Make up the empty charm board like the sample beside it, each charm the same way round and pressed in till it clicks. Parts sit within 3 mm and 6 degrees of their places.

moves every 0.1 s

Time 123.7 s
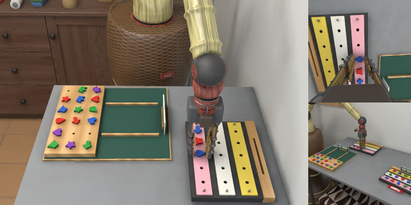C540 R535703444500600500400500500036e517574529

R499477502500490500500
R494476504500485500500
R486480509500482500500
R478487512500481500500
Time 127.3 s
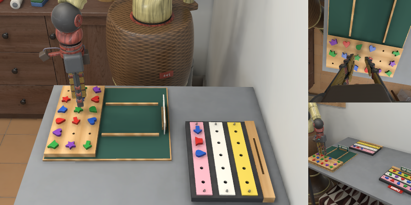C540 R442694491501600499523499403036e473552559

R492512506
R497511503
R499509502
R500505502500500500500
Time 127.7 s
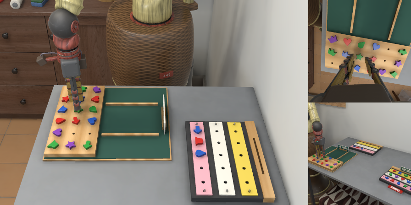C540 R439699493500600500523500403036e471555557

hold
hold
R501498501
hold
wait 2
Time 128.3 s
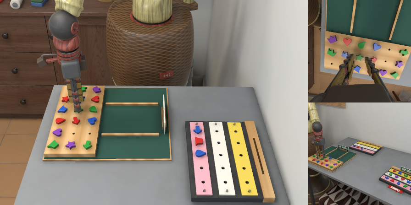C540 R439700493500600500523500403036e471555557

R501498501
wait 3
R502503501
R502509501
R502511501500499500500
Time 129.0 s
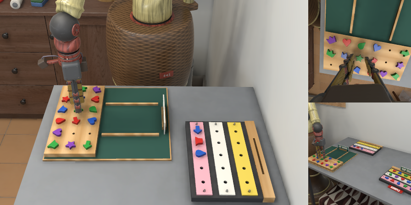C540 R440702493500600500523500403036e471556556

R501508501
hold
hold
hold
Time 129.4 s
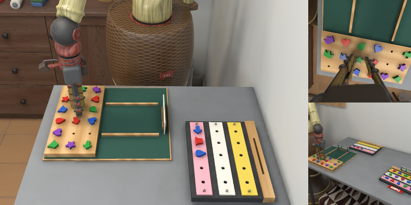C540 R440705493500600500524500403036e470558555

hold
R500499501500500500483
hold
hold
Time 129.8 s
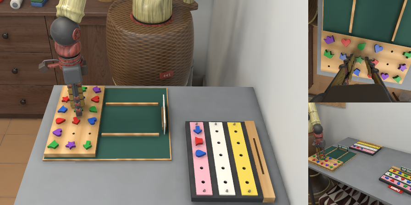C540 R440705493501600500524500403036e470558555

hold
hold
hold
hold
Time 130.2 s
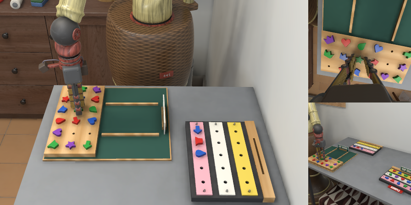C540 R440705493500600500524500403029e470558555

hold
hold
hold
hold
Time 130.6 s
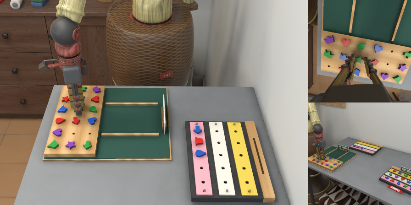C540 R440705493501600500524500403028e470558555

R501496501
R501492501
R501483501
R504475499
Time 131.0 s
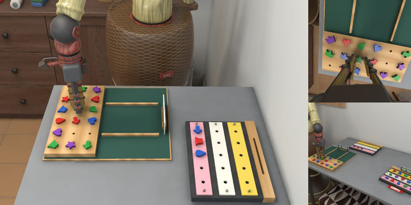C540 R440703493500600500524500403028e471556556

R517471490
R532473481
R543484474500499500500
R547493470500499500500
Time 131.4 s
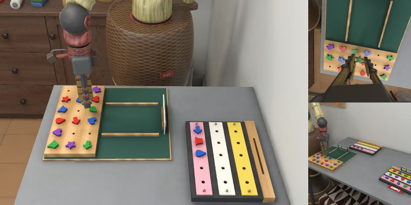C540 R448693487500600500524500403028e478552557

R548499470500499500500
R548499471
R548499471499499499500
R548498471
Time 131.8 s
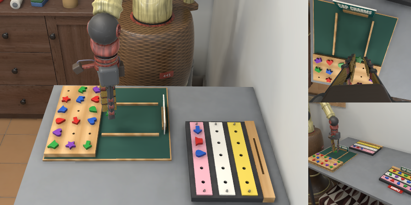C540 R469692474499600501525501403028e487555550

R548498471499499499500
R548499470
R548499471500499499500
R548499470
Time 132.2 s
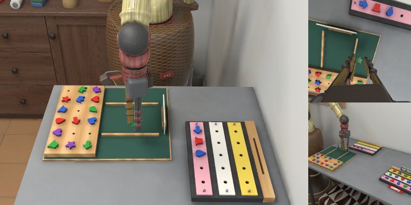C540 R491693460500600501527501404028e496559542

R548498470499499499500
R548499471
R548498471499499500500
R548499471499499500500
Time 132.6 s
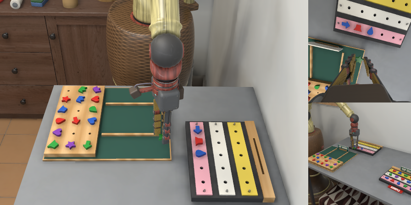C540 R509692449500600501528501404028e505566534

R548499470
R547500472499499499500
R541504475
R532510481
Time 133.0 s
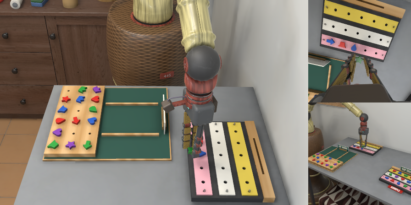C540 R531693435500600501529501404028e514575526

R519514489
R507515496
R500510500
hold
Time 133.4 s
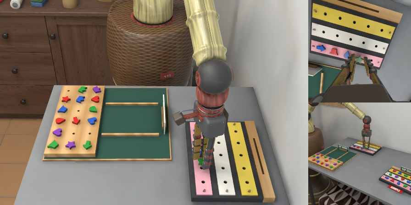C540 R536700431500600500529500404028e517581523

R499499502500499500500
hold
hold
R500498501
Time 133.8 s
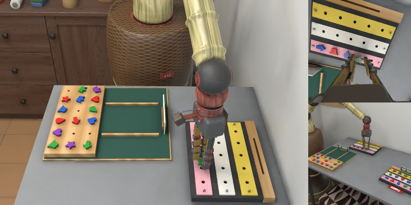C540 R536700432500600500530500405028e517581523

hold
hold
R499498501
R499498501
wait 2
R499500501
R499503501
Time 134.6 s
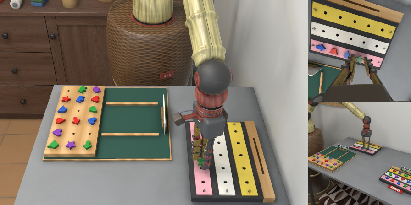C540 R536700431500600500530500405028e517581523

R500504502
R500504502
R500504501
R499504501
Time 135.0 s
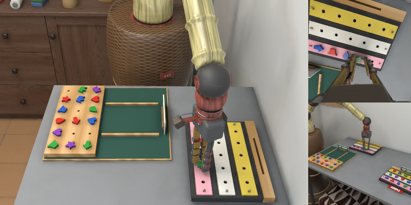C540 R536703431500600500530500405028e517582522

R500502501
hold
R499499502
hold
R499499502
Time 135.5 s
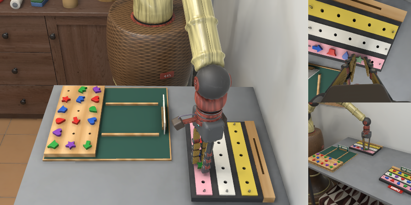C540 R536703431500600500530500405028e517582522

R499502502
R499505503
R499509503
R499512504
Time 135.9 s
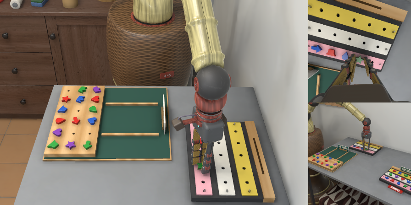C540 R536704431501600499530499405028e517583521

R499515505
R499516505
R498513505
R498508504
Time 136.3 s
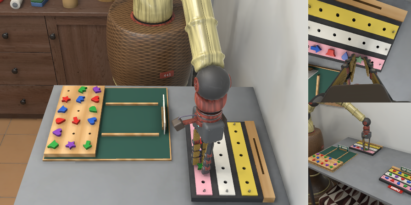C540 R536704431501600499530499405028e517584521

R499503503
R499499503
R499498503
hold
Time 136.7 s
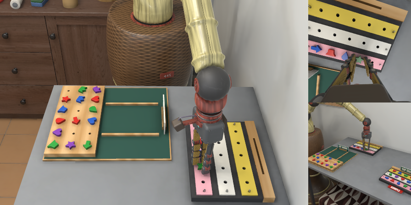C540 R536704431501600500530500405028e517583521

hold
R499497503500500500510
R499497503500500501506
hold
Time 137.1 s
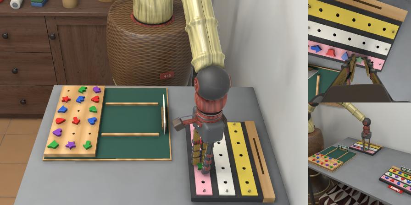C540 R536704431500600499530499405028e517583522

hold
R499498501
hold
R500496501
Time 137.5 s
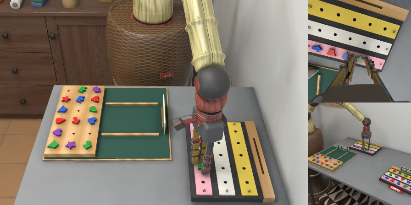C540 R536704432500600500530500405035e517583522

R500491501
R500485501500501500500
R498481502500503500500
R491478510500507500500
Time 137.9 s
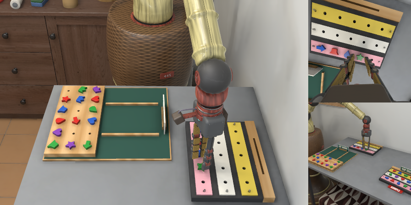C540 R536699432500600500528500404035e517580523

R480477522500512500500
R469481533500515499500
R463489539500516499500
R462496542501516500500
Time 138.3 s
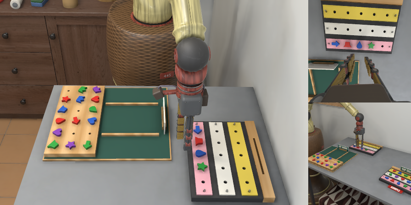C540 R524693444501600499509499400035e511568533

R462499541501516501500
R463499540501516501500
R463498541501516500500
R462498541501516500500
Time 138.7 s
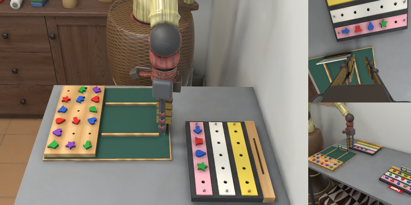C540 R507693462501600499483499402035e503559543

R462498541501516501500
R462499542501516501500
R463498541501516501500
R463498541501516500500
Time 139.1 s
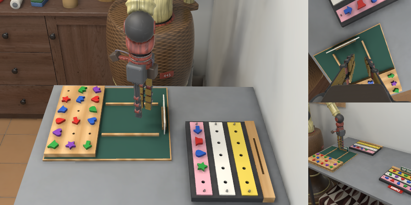C540 R491693479501600500460500408034e496552553

R463498541500516500500
R462498542500516501500
R462498541501516501500
R463498541501516501500
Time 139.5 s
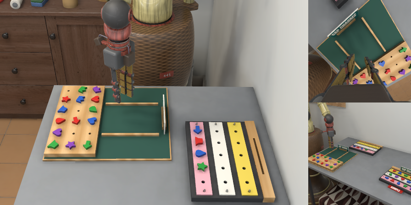C540 R474693496501600499440500420034e490547564

R463499541501516501500
R463498541501516501500
R462498541501516501500
R466502537501515501500
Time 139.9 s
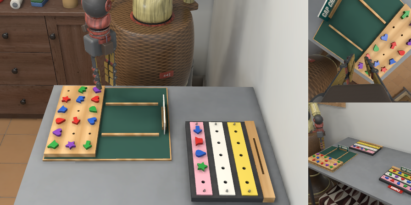C540 R459693513501600499423500436035e484544574

R472508531501515501500
R481514522501512501500
R490517511
R497514504
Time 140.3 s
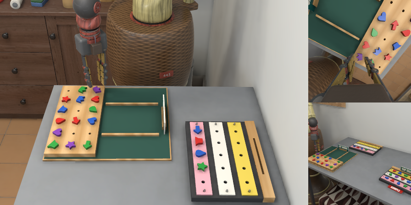C540 R452699520501600500415500447035e480545575

R500506501500500501500
hold
hold
hold
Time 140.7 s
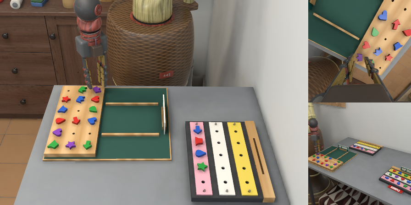C540 R452700520500600500415500447035e479546574

R500504501500501500500
R500509502500502500500
R500511502500502500500
R500507501
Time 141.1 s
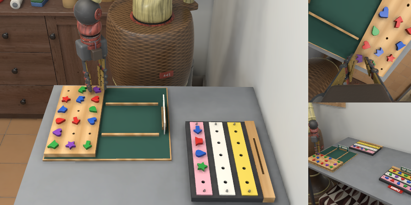C540 R451704520500600500414500449035e478548572

R501503501
hold
R501499502
hold
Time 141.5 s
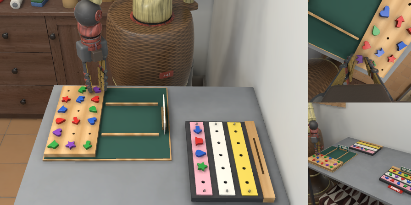C540 R452705520500600500414500449035e478549571

hold
R500498501
R500498501500500500478
hold
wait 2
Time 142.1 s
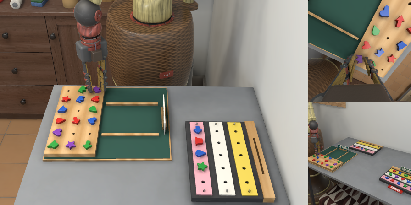C540 R451705520500600500414500449029e477549571

hold
hold
hold
hold
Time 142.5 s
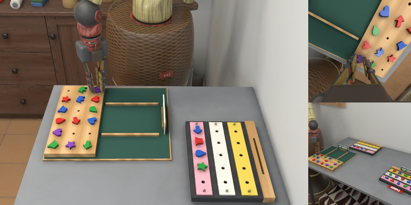C540 R451705520500600500414500449020e477549571

hold
hold
R501497501500500500504
R501495501
